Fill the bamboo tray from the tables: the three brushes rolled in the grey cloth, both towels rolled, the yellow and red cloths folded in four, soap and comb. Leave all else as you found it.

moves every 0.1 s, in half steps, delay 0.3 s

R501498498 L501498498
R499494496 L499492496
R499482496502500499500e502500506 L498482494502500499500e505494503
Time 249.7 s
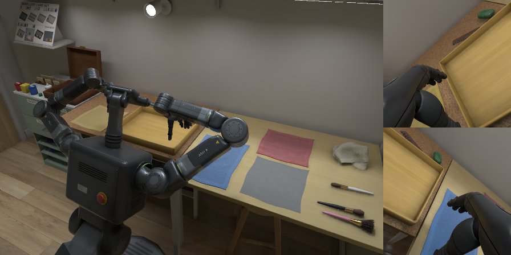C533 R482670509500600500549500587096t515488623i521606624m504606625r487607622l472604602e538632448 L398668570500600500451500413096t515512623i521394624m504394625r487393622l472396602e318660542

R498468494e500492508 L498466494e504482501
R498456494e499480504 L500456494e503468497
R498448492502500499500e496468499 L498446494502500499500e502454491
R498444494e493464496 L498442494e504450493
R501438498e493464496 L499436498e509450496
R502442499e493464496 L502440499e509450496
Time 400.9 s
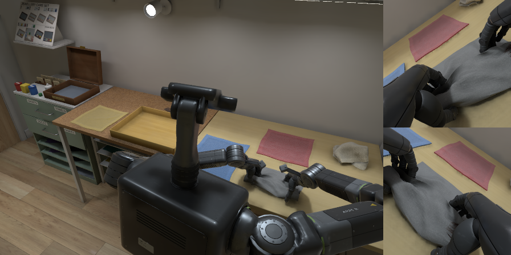C533 R599708451478597504527502596080t515499624i521594625m504595625r487595622l472594607e622628356 L569709469519598492440505420029t515474623i521430625m504430625r487434622l472432609e468683463

R484500508505502503500 Li500501500
R486500508504502501500 Lt500499500
R489498505 Lr500501500l500501500
Lt500499500i500501500
Lm500501500
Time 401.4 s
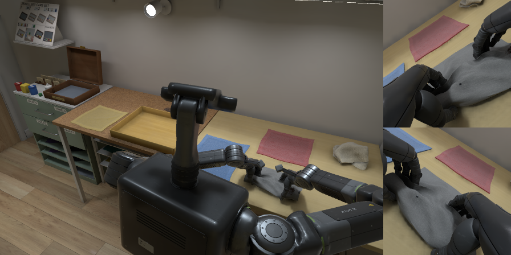C533 R595709454476597510529498596080t515499624i521594625m504595625r487595622l472594607e621631357 L569709469520598491440505420028t515474623i521431625m504431625r488435622l472432609e468683463

Lt500499500
hold
Lt500499500i500501500r500501500l501501500
Lt500499500
hold
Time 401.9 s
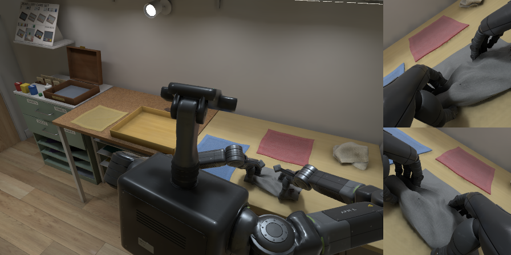C533 R594709454477597510529497596080t515499624i521594625m504595625r487595622l472594607e621632357 L569709469520598491440505420026t515473623i521432625m504432625r488436622l472433609e468683463

L498496499t500499500m500501500l500501500
Li500501500
Lt500499500
Lr500501500
hold
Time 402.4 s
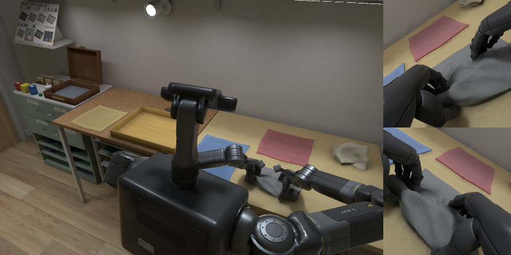C533 R594709454477597510529497596080t515499624i521594625m504595625r487595622l472594607e621632357 L569709469520598491440505420024t516472624i521433625m504432625r488436622l473435609e468683463

Ll500501500
Lt500501500
Rt500505500i500494500m500494500r500495500l500494502
R498498501t500511500i500488500m500489500r500490500l500489502 Li500499500
R498498501502500499500t500511500i500488500m500488500r500489500l500488501 Lm500500501
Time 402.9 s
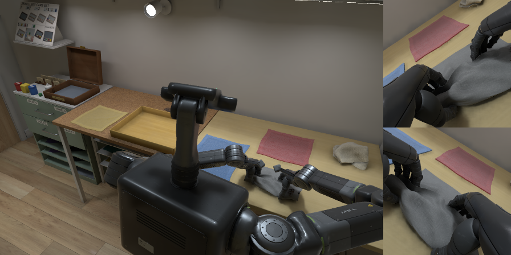C533 R594709454477597510529497596080t515499624i521594625m504595625r487595622l472594607e621632357 L569709469520598491440505420023t516472624i521434625m504433625r488437622l473435609e468683463

Rt500511500i500488500m500488500r500489500l500490500 Lt500501501
R498498501t500510500i500488500m500488500r500488500l500491499
Rt500510500i500488500r500488500l500495500
R498498501502500499500t500510500i500502500m500502500r500495500l500496500 Lt500499500m500501500r500501500
R498498501t500510500r500494500l500496500 Li500501501l500501500
